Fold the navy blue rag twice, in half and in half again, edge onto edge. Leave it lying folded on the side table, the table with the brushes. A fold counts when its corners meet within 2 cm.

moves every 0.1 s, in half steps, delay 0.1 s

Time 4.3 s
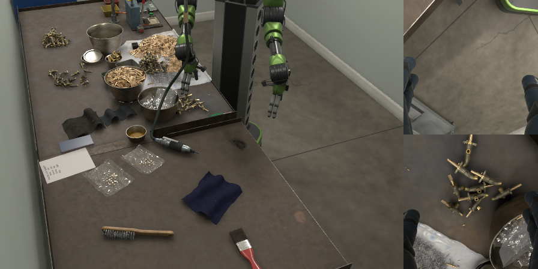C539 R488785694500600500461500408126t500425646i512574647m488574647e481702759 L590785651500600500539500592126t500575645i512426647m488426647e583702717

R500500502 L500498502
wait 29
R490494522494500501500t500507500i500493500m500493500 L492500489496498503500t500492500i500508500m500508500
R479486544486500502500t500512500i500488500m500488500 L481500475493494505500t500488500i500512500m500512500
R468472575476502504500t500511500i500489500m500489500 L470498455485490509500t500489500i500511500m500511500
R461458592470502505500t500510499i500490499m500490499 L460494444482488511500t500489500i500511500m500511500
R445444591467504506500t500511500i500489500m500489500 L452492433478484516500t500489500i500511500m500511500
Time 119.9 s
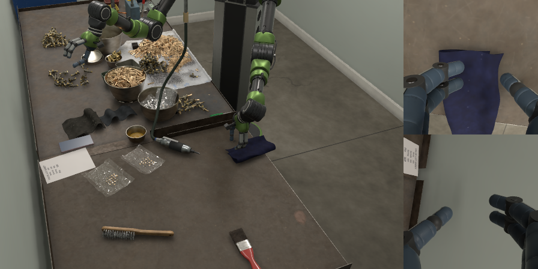C539 R365718633444539427477408468046t500468645i512531646m488531646e436726727 L541799598491599494457502590046t500546646i512484647m488484647e569726669

hold
R500508502e500508498 L501508504e497504496
R501526504e500524498 L501524504e499522496
R501544504e500542498 L501544504e499538496
R500552502e500550498 L500552502e499544494
R502550502e499550496 L500550502e499548496
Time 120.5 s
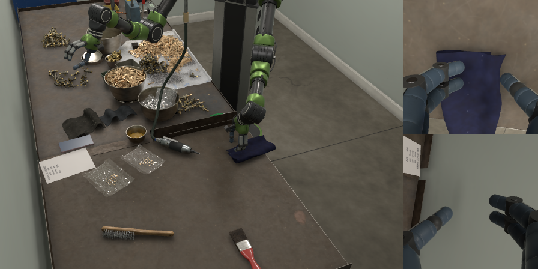C539 R365722633444539427477408468046t500468645i512531646m488531646e436730727 L541804598491599493457502590046t500546646i512484647m488484647e569730669

R502538502e499538496 L500538502e499538496
Le499518496
hold
hold
hold
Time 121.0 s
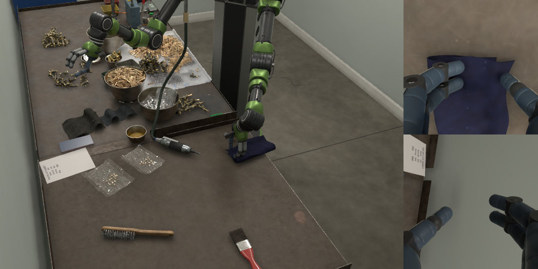C539 R365730633444539427477408468046t500468645i512531646m488531646e436738727 L541811597491599494457502590046t500547646i512484647m488484647e569738669

hold
L503500504
R500500502 L502508502498498498500
L502516502
L500520502
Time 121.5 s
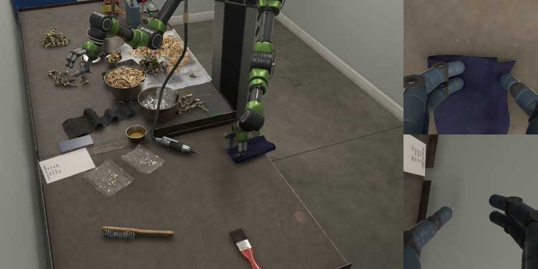C539 R365730633444539427477408468046t500468645i512531646m488531646e436738727 L542812597492599493456503590046t500547646i512484647m488484647e569738669

L500516502
L501512504
L501510506
L501508506
hold
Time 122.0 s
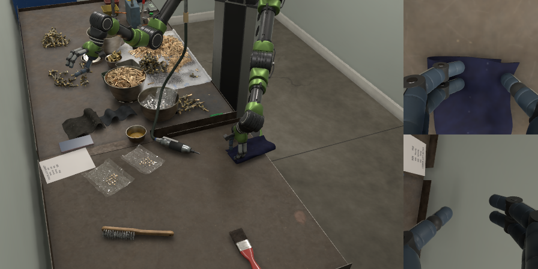C539 R365730633444539427477408469046t500468645i512531646m488531646e436738727 L542814597492599492456504590046t500547646i512484647m488485645e569736668

R502498500
hold
hold
Lt500492500
hold
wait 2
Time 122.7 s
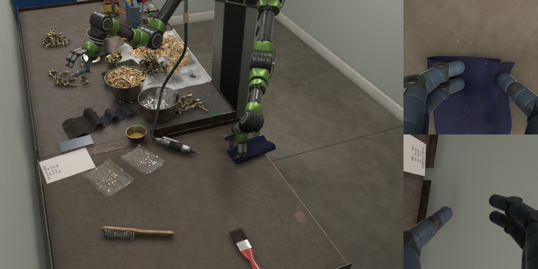C539 R365730633444539427477408469046t500468645i512531646m488531646e436738727 L542814597492599492456504590040t500542646i512484647m488485645e569736668

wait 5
L501506508501500504500
L501504508504502510500
L503504508506502511500
L503504508
hold
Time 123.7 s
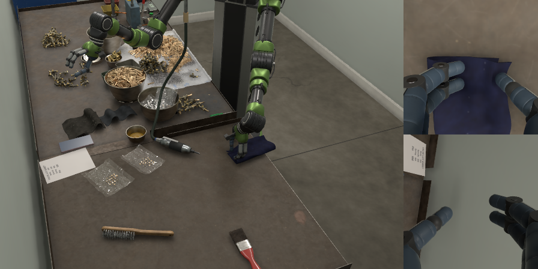C539 R365730633444539427477408469046t500468645i512531646m488531646e436738727 L542814597489599494457501590038t500540646i512484647m488485645e570735667

hold
Lt500491500
Lt500492500
Lt500492500
Lt500492500
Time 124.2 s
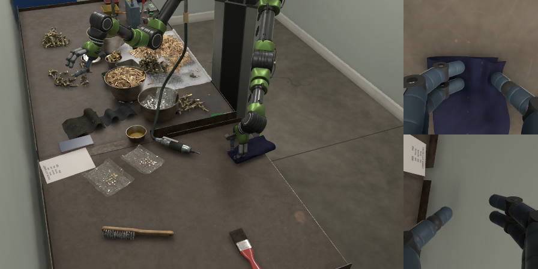C539 R365730633444539427477408469046t500468645i512531646m488531646e436738727 L542813597488599495457499590032t500533646i512484647m488485645e570735667

Lt500493500
Lt500493500
Lt500494500
hold
hold
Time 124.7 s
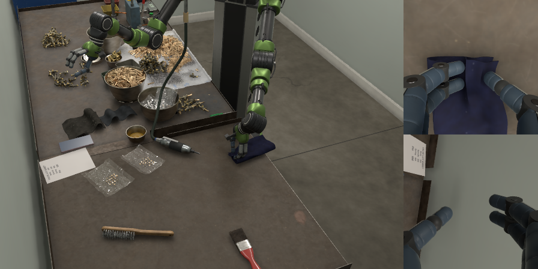C539 R365730633444539427477408469046t500468645i512531646m488531646e436738727 L542813597488599495457499590023t500524646i512484647m488485645e570734667

hold
L501504506501498504500
L503502506502498510500
L505502505501498516500
L507502505502498522500
L505502507502498522500
L505502507501498518500
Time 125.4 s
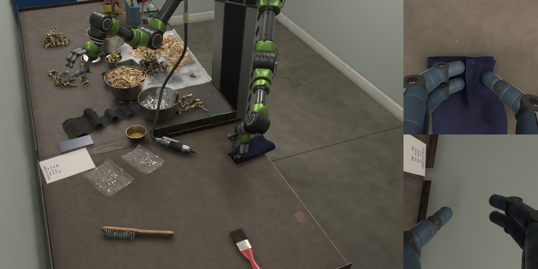C539 R365730633444539427477408468046t500468645i512531646m488531646e436738727 L542813597480598495456496590021t500523646i512484647m488485645e572735667

hold
L501504506501500504500
hold
hold
hold
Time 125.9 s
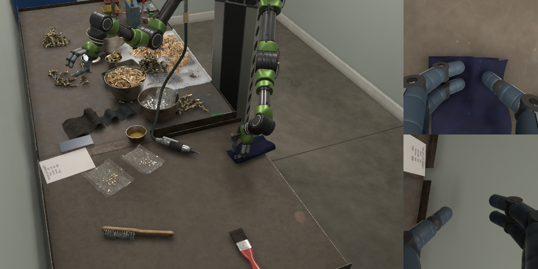C539 R365730633444539427477408469046t500468645i512531646m488531646e436738727 L542813597473596495456492590021t500523646i512484647m488486645e574735667

Lt500493500
hold
hold
hold
hold
hold
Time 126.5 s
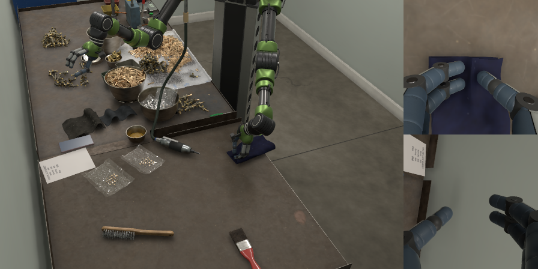C539 R365730633444539427477408469046t500468645i512531646m488531646e436738727 L542813597473596495456492590014t500516646i512484647m488486645e574735667

hold
hold
hold
Lt500494500
hold
Lt500494499
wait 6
L499504508499500496500
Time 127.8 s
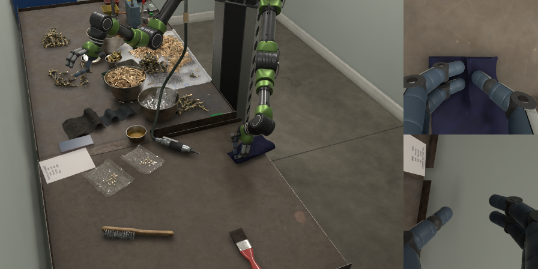C539 R365730633444539427477408469046t500468645i512531646m488531646e436738727 L542813597473596495456492590008t500510645i512484647m488486645e574735667

L497506509494500487500
L497506509490500479500
L497506509489500473500
L497504509489500471500
L497506507487500472500
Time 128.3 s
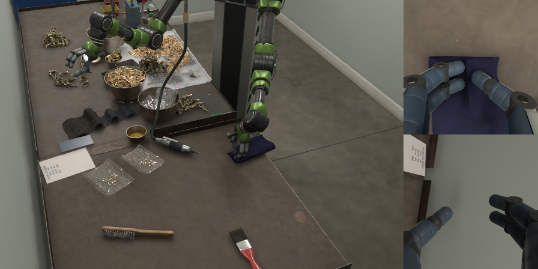C539 R365730633444539427477408468046t500468645i512531646m488531646e436738727 L542813598486598490456503590008t500510645i512484647m488486645e572741671

L499504506490498477500
L501504504494498487500
hold
L502504502
hold
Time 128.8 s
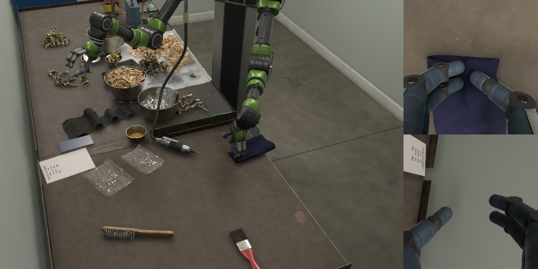C539 R365730633444539427477408469046t500468645i512531646m488531646e436738727 L542814598498599484456513589007t500508645i512484647m488484646e568745675

hold
Li500496500m500496500
Li500494501m500494501
Li500494501m500494501
Li500494501m500493501
Li500494500m500494500
Li500494500m500494500
